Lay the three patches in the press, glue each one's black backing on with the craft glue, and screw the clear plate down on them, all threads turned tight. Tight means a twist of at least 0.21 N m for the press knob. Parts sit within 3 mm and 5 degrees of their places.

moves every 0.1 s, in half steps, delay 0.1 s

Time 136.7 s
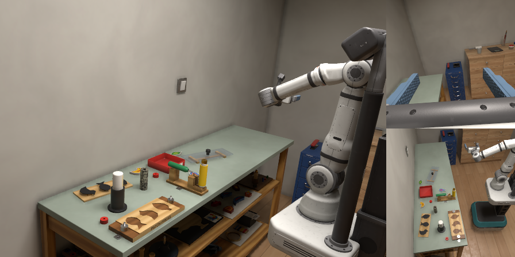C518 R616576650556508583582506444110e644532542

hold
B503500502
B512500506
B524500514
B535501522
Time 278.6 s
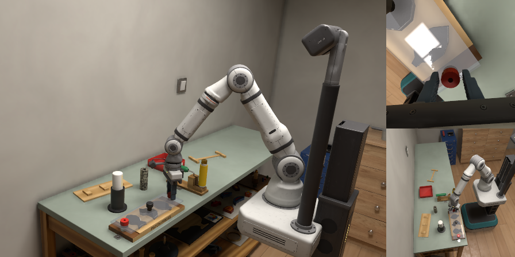C518 R490683582500600500455500590039e548550577

R500498500500372500500
R500498500500372500500
R500500500499372499500
R500500500499372499500
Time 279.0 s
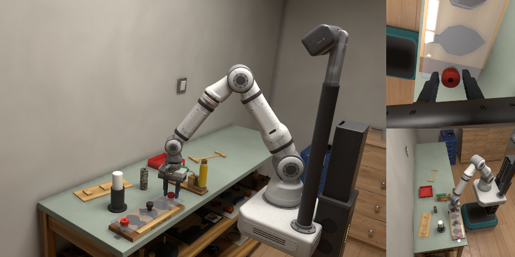C518 R490682582500600501403500522039e548550577

R500500500497372500500
R501500499499372501500
R501500501499372501500
R500500500500370500500
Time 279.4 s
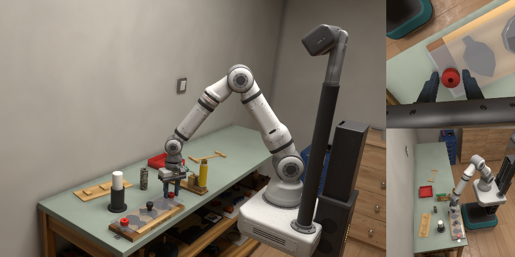C518 R490683581500600500421500439039e548550577

R500498500500370500500
R501498499500372500500
R500498500500372500500
R500500500499372499500
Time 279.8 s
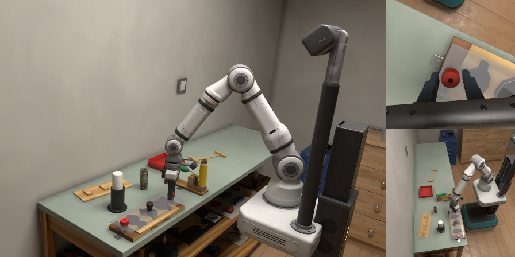C518 R490682581500600500498500400039e548550577

R500500500499372499500
R500500500500372500500
R500500500499370501500
R500500500500370500500
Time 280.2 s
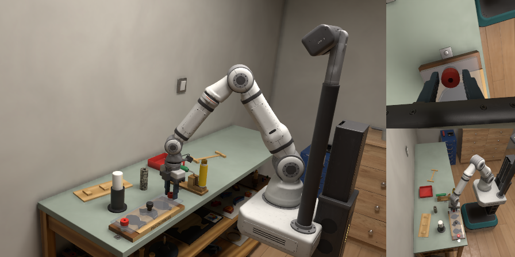C518 R490682581500600500576500435039e548550577

R501500501500372500500
R500498500500372500500
R500498500499372501500
R500498500499372501500
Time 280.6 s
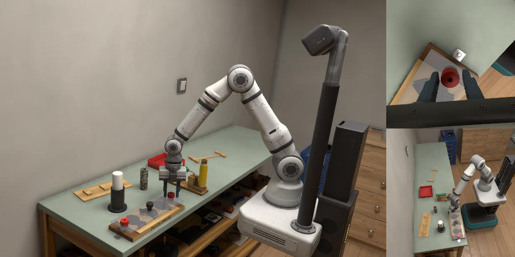C518 R490682582500600500598500518039e548550577

R500500500500372500500
R500500500500372500500
R500500500499394499486
R501498501499434499500
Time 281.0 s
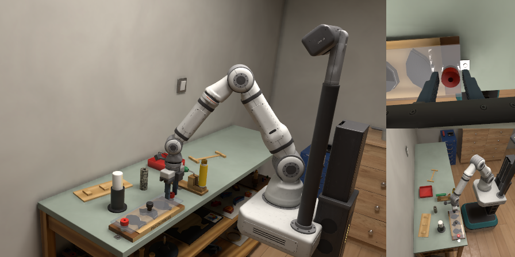C518 R490682581500600500549500587039e548550577

R500500500500470500500
hold
R500500500500498500500
hold
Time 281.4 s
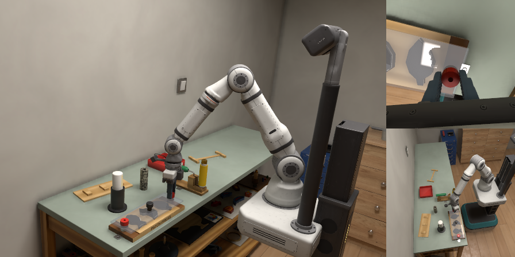C518 R490682581500600500530500595029e548550577

R500500500500500500496
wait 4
R500500500500550500500
R500500500500600500500
R500500500501628501500
R500500500503628500500
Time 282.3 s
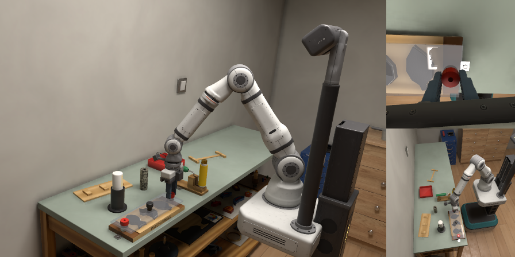C518 R490682581500600500558500581029e548550577

R501500501501630499500
R501500501500630500500
R501500501501630499500
R501500501501630499500
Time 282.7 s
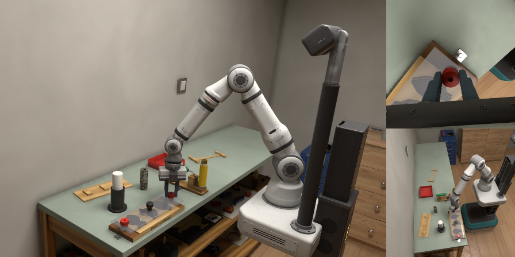C518 R490682581500600500600500506029e548550577

R501500501501630499500
R501500501501630499500
R501500501501630499500
R501500501501630499500
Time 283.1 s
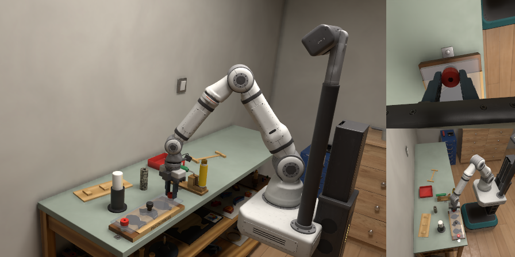C518 R490682581500600500567500426029e548550577

R501500501501630499500
R501500501501630499500
R501500501501632499500
R501500501501632499500
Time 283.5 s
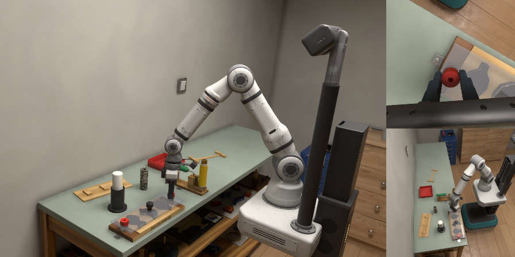C518 R490682581500600500484500401029e548550577

R501500501501630499500
R501500501501630499500
R501500501501630499500
R501500501501630499500
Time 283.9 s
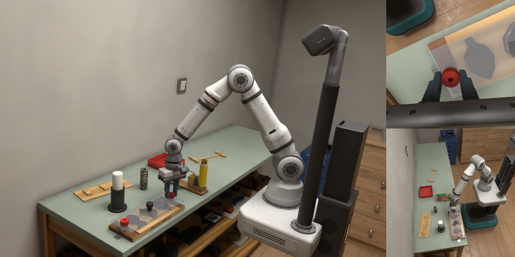C518 R490682581500600499412499452029e548550577

R501500501501630499500
R501500501501630499500
R501500501501630499500
R501500501501630499500
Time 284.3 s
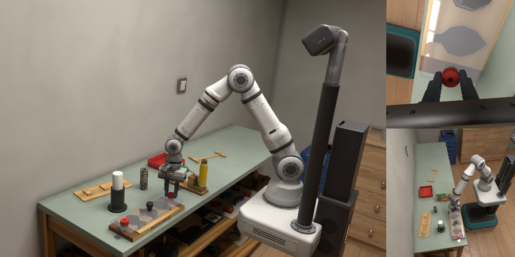C518 R490682581499600500408499539029e548550577

R503500500501630499500
R503500500501622499500
R501500501500580497500
R501500501500534497500
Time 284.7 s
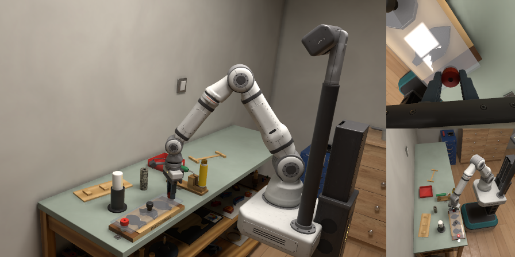C518 R490682581499600500471500596029e548550577

hold
R500500500500500500500
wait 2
R500500500500500500511
hold
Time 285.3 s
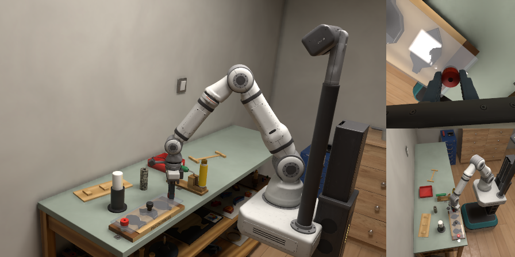C518 R490682581500600500486500599029e548550577

hold
hold
hold
hold
R500500500500472500500
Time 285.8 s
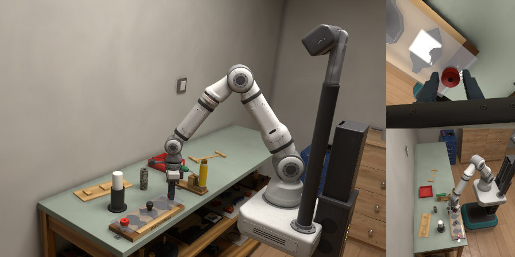C518 R490682582500600500486500599040e548550577

R501500499500426500500
R501500499500388500500
R500498500500374500500
R501498501500372500500
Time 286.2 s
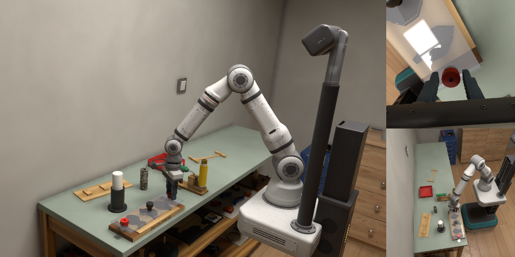C518 R490683581500600500446500584040e548550577

R501500501497372500500
R500500500497372500500
R500500500500372500500
R500500500500370500500
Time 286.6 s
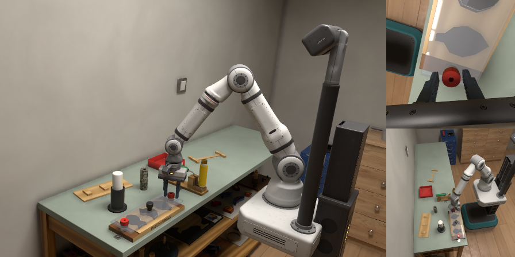C518 R490682582500600500401500512040e548550577

R500500500500370500500
R500500500499372499500
R500500500500372500500
R500498500500372500500
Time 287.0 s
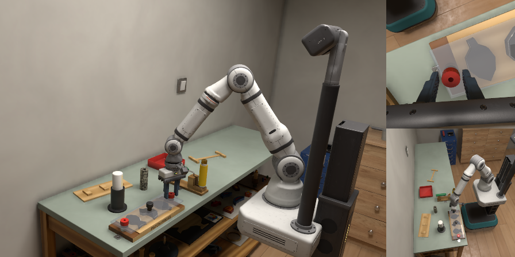C518 R490682582500600500428500430040e548550577

R500498500499372501500
R500500500499372499500
R500500500499370499500
R500500500500370500500
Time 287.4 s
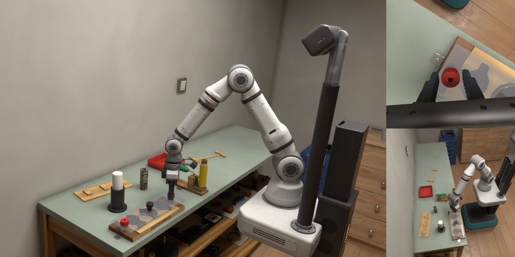C518 R490682582500600500508500400040e548550577

R500500500499372501500
R501500499500372500500
R500500500500372500500
R500500500500370500500
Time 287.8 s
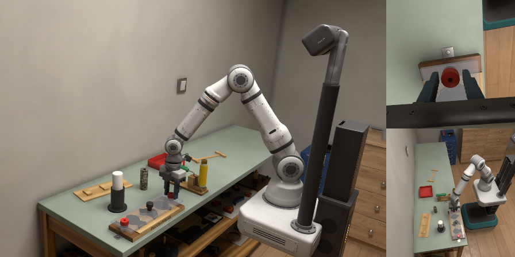C518 R490682581500600500583500444040e548550577

R501498501499372499500
R500500500499372499500
R500500500499372501500
R500500500499372501500
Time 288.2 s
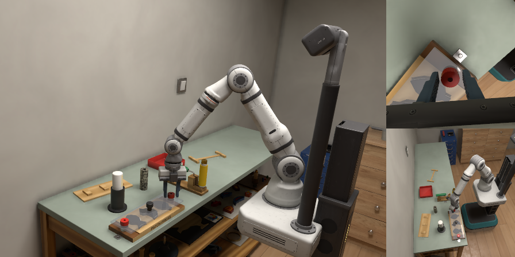C518 R490682582501600500596499529040e548550577

R500498500499372501500
R500500500500394500485
R500500500500432500500
R500500500500470500500
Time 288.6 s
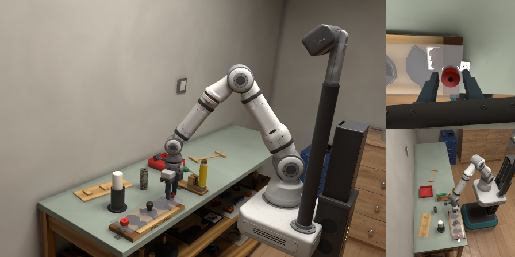C518 R490682582500600500542500591040e548550577

R500500500500490500500
hold
hold
R500500500500550500500
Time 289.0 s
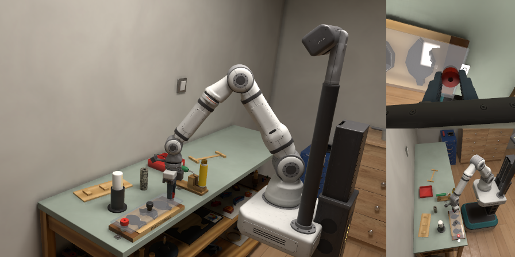C518 R490682581500600500529500596027e548550577

R500500500500600500500
R500500500500628500500
R500500500500630500500
R501500501501630499500
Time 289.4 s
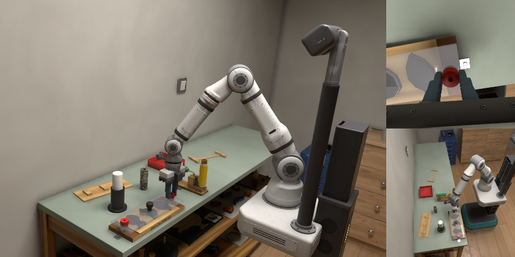C518 R490682581500600500574500567027e548550577

R501500501501630499500
R501500501501630499500
R501500501501632501500
R501500501503632500500
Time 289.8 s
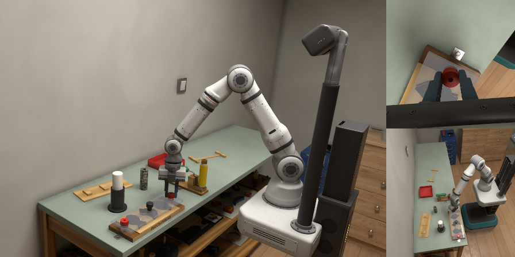C518 R490683581500600500599500484027e548550577

R501500499501630499500
R501500499501630499500
R500500500500630500500
R500500500500630500500
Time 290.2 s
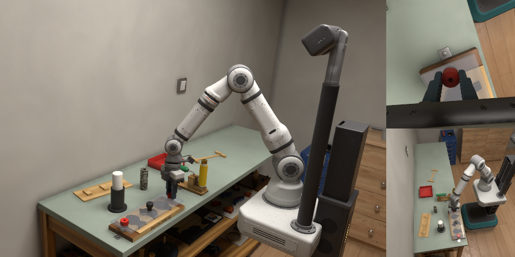C518 R490683582500600500549500413027e548550577

R500500500500630500500
R500500500500630500500
R500500500500630500500
R500500500501632499500
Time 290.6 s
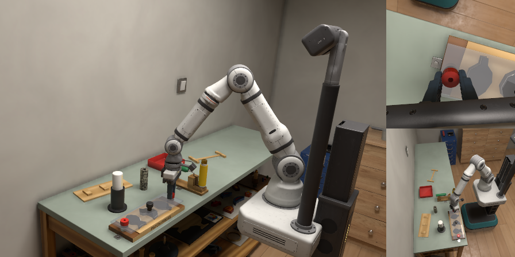C518 R490683581500600500462500407027e548550577

R500500500501632499500
R501500501501630499500
R501500501501630501500
R501500501503630500500
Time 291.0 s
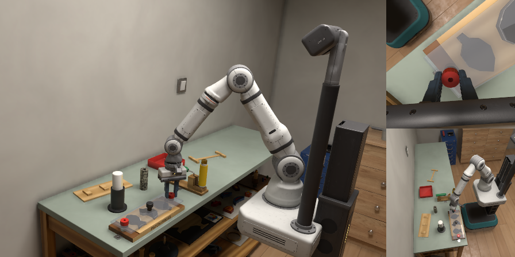C518 R490683581500600500404500473027e548550577

R501500501501630499500
R501500501500630500500
R501500501500630500500
R501500501501630499500
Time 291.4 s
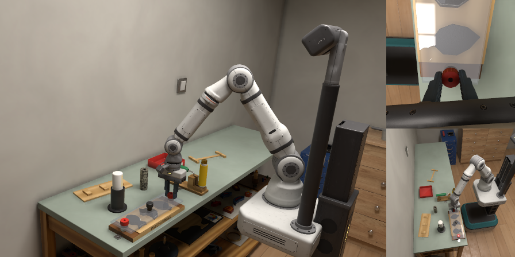C518 R490683581500600500419500558027e548550577

R501500501501622499500
R501500501501580499500
R503500500500534500500
hold
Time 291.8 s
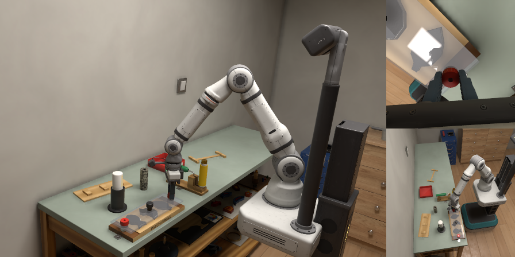C518 R490683581500600500483500599027e548550577

hold
R503500500501500499513
hold
R500500500
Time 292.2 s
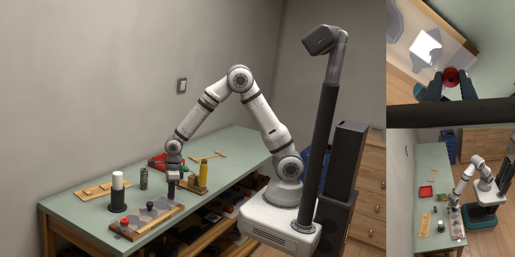C518 R490683582500600500486500599030e548550577

hold
R500498500500490500500
R500498500500450500500
R500500500499406501500
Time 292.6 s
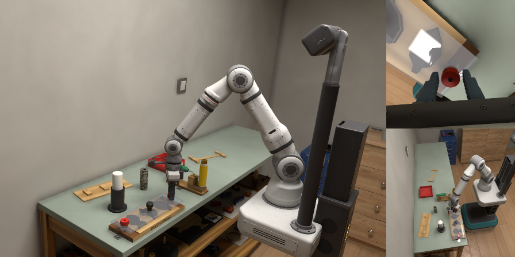C518 R490683582500600500484500599040e548550577

R500500500499378501500
R500500500500372500500
R500498500500370500500
R500500500499372499500
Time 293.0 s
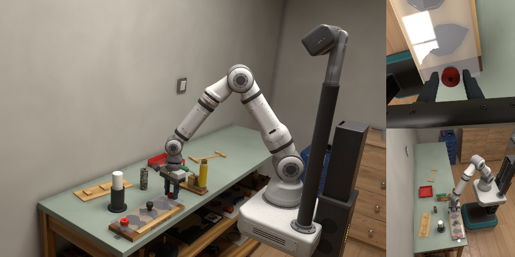C518 R490683582500600500422500562040e548550577

R500500500499372499500
R500500500500372500500
R500500500499372501500
R500500500497372500500
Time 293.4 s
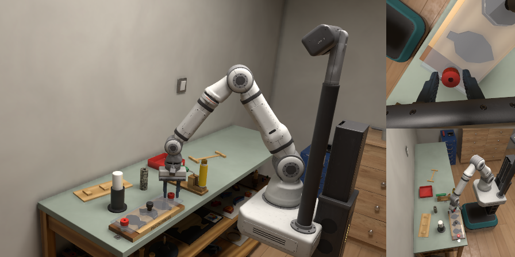C518 R490683581500600500402500479040e548550577

R500500500499372499500
R500500500500370500500
R501498499500370500500
R500498500500372500500
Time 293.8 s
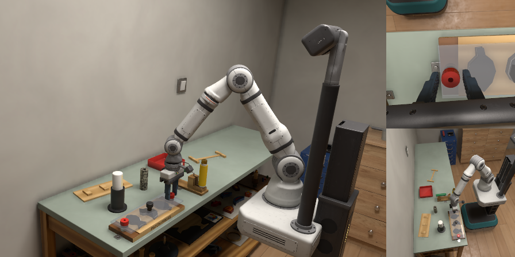C518 R490683581500600500455500411040e548551577

R500500500500372500500
R500500500499372501500
R501500501497372500500
R500500500500372500500
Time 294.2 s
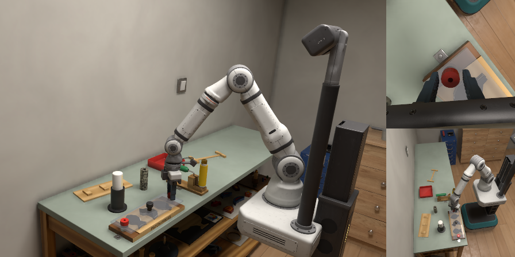C518 R490683581500600500541500409040e548550577

R500500500500372500500
R501500499500370500500
R500498500500372500500
R500500500500372500500
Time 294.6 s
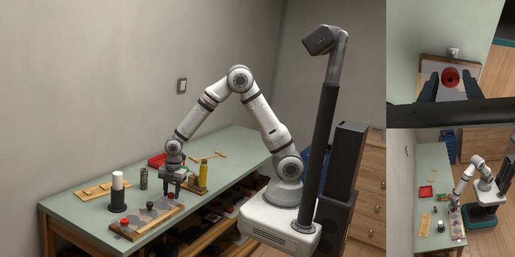C518 R490683581500600500596500474040e548550577

R500500500499372501500
R500500500497372500500
R500498500499372499500
R500500500500378500485
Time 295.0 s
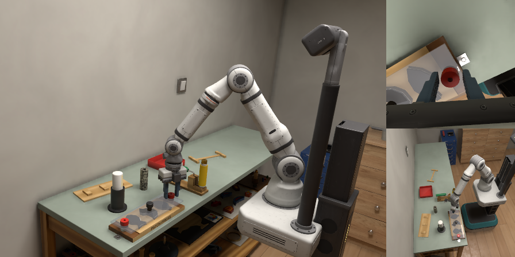C518 R490683582500600500581500558040e548550577

R500500500500412500500
R501500501500452500500
R500498500500482500500
hold
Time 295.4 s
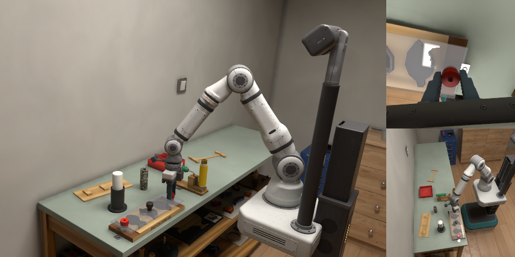C518 R490683581500600500532500595029e548551577

hold
hold
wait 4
R501498501500550500500
R501498501500600500500
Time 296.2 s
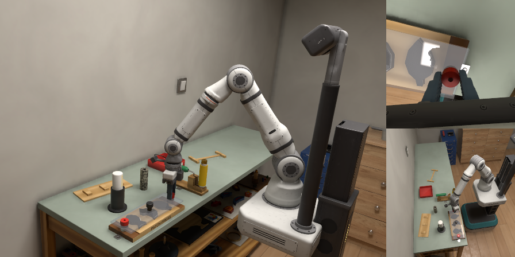C518 R490683581500600500531500595029e548550577

R501498501500628500500
R501498501501630501500
R501498501503632500500
R501498501501632499500
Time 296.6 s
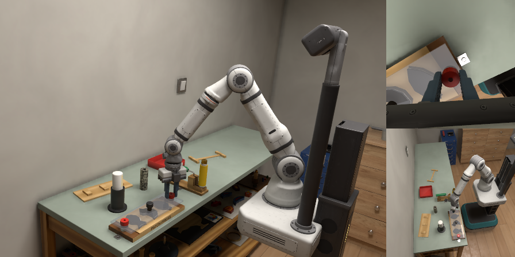C518 R490683581500600500592500539029e548550577

R501498501501630499500
R501498501501630499500
R503498500501630499500
R503498500501630499500
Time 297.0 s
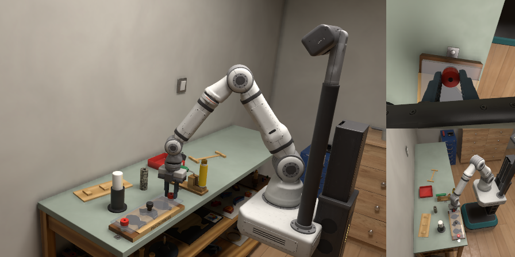C518 R490683581500600500587500451029e548550577

R503498500501630499500
R503498500501630499500
R503498500501630499500
R503498500501630499500
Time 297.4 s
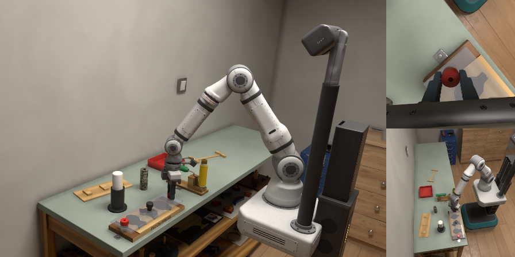C518 R490683581500600500517500401029e548550577

R503498500501630499500
R503498500501630499500
R503498500501630499500
R503498500501630499500
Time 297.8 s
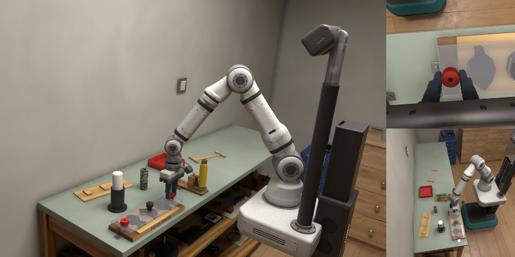C518 R490683582500600500433500425029e548550577

R503498500501630499500
R503498500501630499500
R503498500501630499500
R503498500501630499500
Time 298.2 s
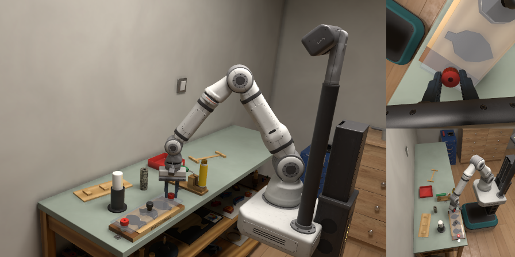C518 R490683582500600500400500505029e548550577

R503498500501630499500
R503498500501630499500
R503498500501630499500
R503498500501622499500
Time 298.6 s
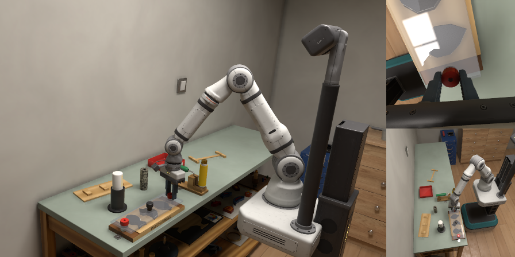C518 R490683582500600500442500581029e548550577

R503498500501580499500
R503498500501534499500
hold
hold
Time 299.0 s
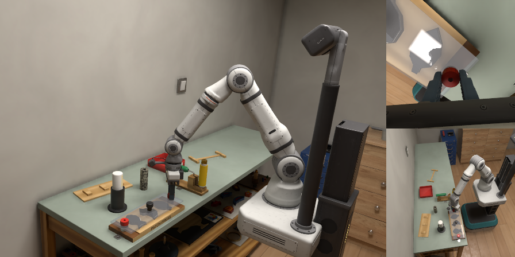C518 R490683582500600500486500599029e548550577

R503498500500500500511
hold
hold
hold
R500500500501490499500
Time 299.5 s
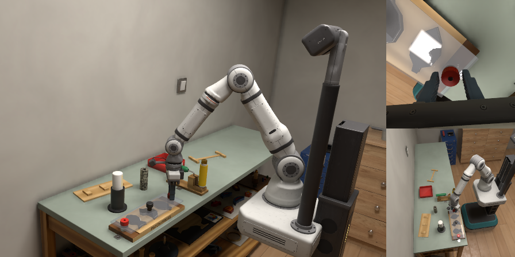C518 R491683582499600500486500599040e548550577

R500500500500450500500
R500500500500406500500
R500500500500378500500
R500500500500372500500
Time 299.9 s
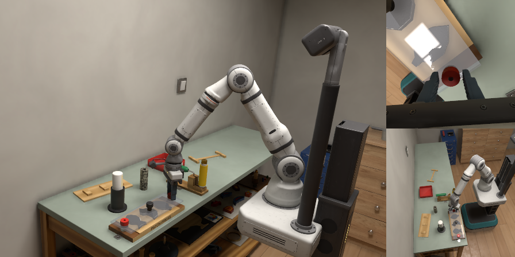C518 R491683582500600500456500590040e548550577

R500500500499372499500
R500500500499372499500
R500500500497372500500
R500498500499372501500
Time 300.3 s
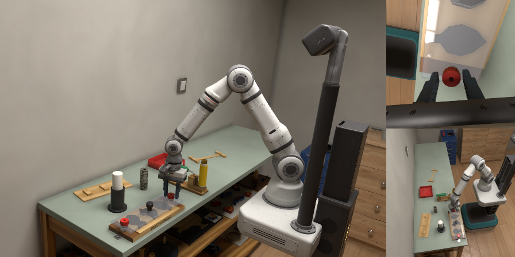C518 R490683582500600500403500523040e548550577

R500498500500372500500
R500500500500372500500
R500500500499372499500
R500500500499374499500
